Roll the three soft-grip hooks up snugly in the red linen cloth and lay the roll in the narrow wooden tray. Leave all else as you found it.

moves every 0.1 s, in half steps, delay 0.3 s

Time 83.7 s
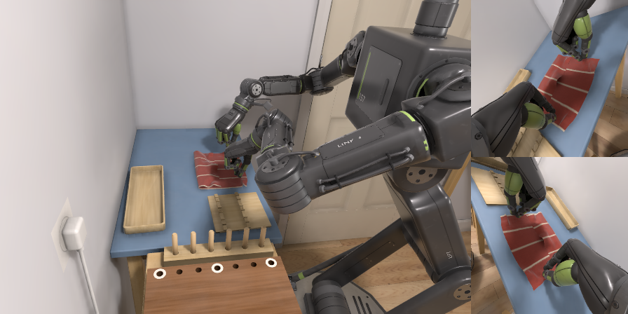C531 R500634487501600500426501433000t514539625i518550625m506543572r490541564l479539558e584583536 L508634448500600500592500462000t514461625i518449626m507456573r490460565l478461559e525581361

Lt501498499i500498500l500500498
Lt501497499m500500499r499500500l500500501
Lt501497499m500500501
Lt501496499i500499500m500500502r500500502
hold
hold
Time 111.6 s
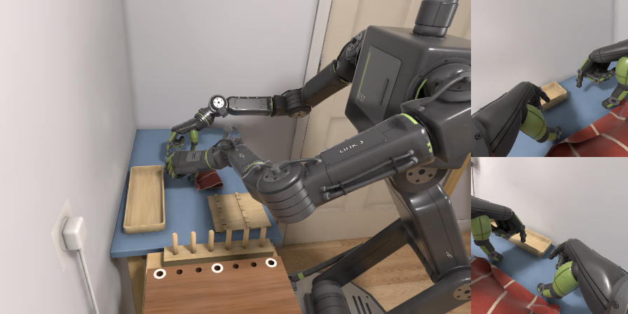C531 R457635471485587454411467467038t515510625i515583626m506544574r490540566l478539559e559597512 L463636443468588536594533505038t515490624i514417625m506456574r490460566l478461560e526583355

R487484514512500496500 L498482487492500493500
R496470502521500494500 L498468496484500486500e473458514
R505462497529498492500 L507462505477500480500
R520464499531496491500 L522466509475500477500
R547478508531492491500 L551480512477500478500
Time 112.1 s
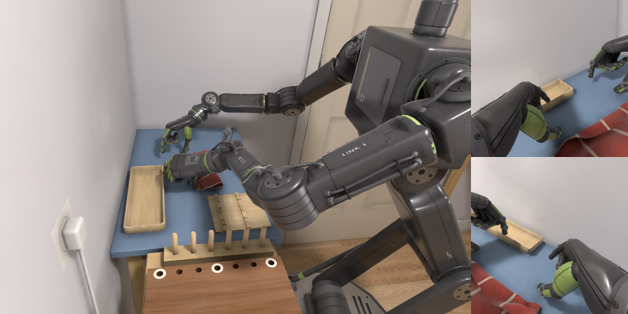C531 R452635477486589457411469466038t515510625i515583626m506544574r490540566l478539559e554595512 L463635438470589534595531504038t515490624i514417625m506456574r490460566l478461560e525581352

R570496514529488492500 L576496517478500480500e492486533
R582504516529486492500 L588504518478500480500e496492540
R581504517528486493500 L586506519479500481500e500496540
R565504514521488494500 L570506514483500484500
R547504508515490495500 L549504509487500488500
